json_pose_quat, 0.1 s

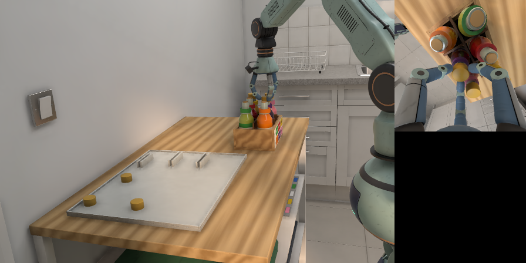R 388 -411 179, 0 -1 -100, 49 -87 1, 35, tips 0 -25 146, 23 13 146, -21 13 145. Base. Camera 127 1021 478, 34 -90 -28, -94 -34 -8
{"arm": {"position": [0.388, -0.411, 0.179], "rotation": [0.003, 0.967, 0.255, 0.000], "gripper": 0.035, "thumb": [0.000, -0.025, 0.146], "index": [0.023, 0.013, 0.146], "middle": [-0.021, 0.013, 0.145]}, "base": [0.000, 0.000, 0.000]}

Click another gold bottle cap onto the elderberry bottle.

{"arm": {"position": [0.391, -0.405, 0.199], "gripper": 0.038, "thumb": [0.000, -0.029, 0.146], "index": [0.026, 0.014, 0.146], "middle": [-0.024, 0.015, 0.145]}}
